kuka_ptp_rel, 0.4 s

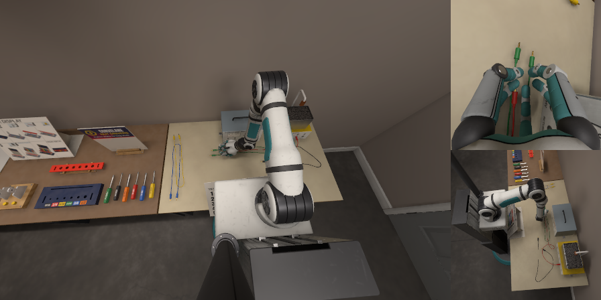R joints -2 65 116 -69 -42 107, 483 172 853, 21 64 -74, 83 -52 -21, 25, tips 0 -20 147, 19 -6 147, 12 17 146, -12 17 147, -20 -6 147. Torso joints 866. Base. Camera 6 183 1792, 45 -3 -89, -7 -100 0

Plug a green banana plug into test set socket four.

PTP_REL {A1 -5.54, A2 3.40, A3 -5.53, A4 5.87, A5 0.96, A6 3.12}
GRIP(25.7)
